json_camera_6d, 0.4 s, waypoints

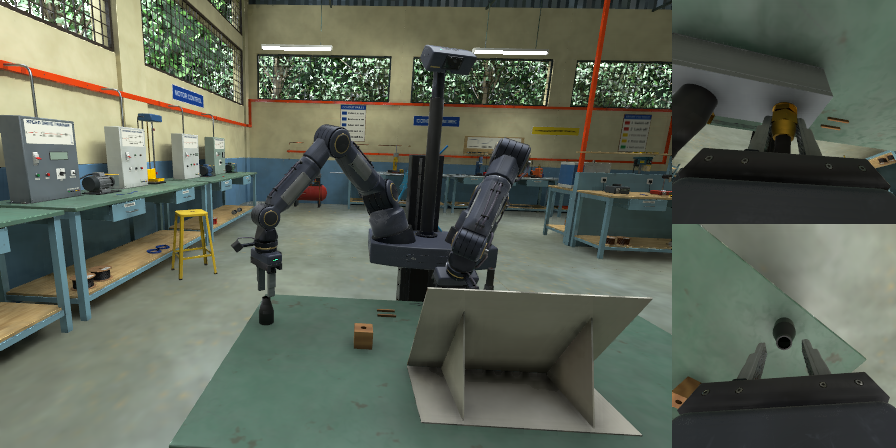R -210 196 1082, -3 98 19, -63 -17 76, 50. L 322 223 1056, -6 76 64, -100 -1 -8, 34. Base. Camera 515, 3 -98 -19
{"right": {"position": [-0.210, 0.196, 1.082], "rotation": [-0.779, 0.097, -0.619, -0.626, -0.168, 0.762], "gripper": 0.050}, "left": {"position": [0.322, 0.223, 1.056], "rotation": [0.057, 0.646, -0.761, -0.996, -0.011, -0.084], "gripper": 0.034}, "base": [0.000, 0.000, 0.000]}

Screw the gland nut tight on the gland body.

{"right": {"position": [-0.210, 0.196, 1.082], "rotation": [-0.770, 0.101, -0.630, -0.638, -0.167, 0.752], "gripper": 0.050}, "left": {"position": [0.320, 0.224, 1.057], "rotation": [-0.654, 0.573, -0.494, -0.680, -0.159, 0.716], "gripper": 0.000}, "base": [0.000, 0.000, 0.000]}
